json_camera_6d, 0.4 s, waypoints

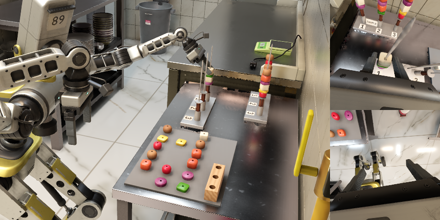R -229 50 1043, -5 89 46, -14 45 -88, 110. L 203 -182 1760, 64 75 16, -29 43 -86, 44. Base. Camera 812, 5 -89 -46
{"right": {"position": [-0.229, 0.050, 1.043], "rotation": [0.990, 0.105, -0.099, -0.136, 0.452, -0.882], "gripper": 0.110}, "left": {"position": [0.203, -0.182, 1.760], "rotation": [0.711, -0.502, -0.493, -0.289, 0.430, -0.855], "gripper": 0.044}, "base": [0.000, 0.000, 0.000]}

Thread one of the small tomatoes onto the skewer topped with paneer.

{"right": {"position": [-0.228, 0.050, 1.043], "rotation": [0.990, 0.105, -0.099, -0.136, 0.452, -0.882], "gripper": 0.110}, "left": {"position": [0.174, -0.187, 1.766], "rotation": [0.711, -0.501, -0.493, -0.289, 0.431, -0.855], "gripper": 0.044}, "base": [0.000, 0.000, 0.000]}
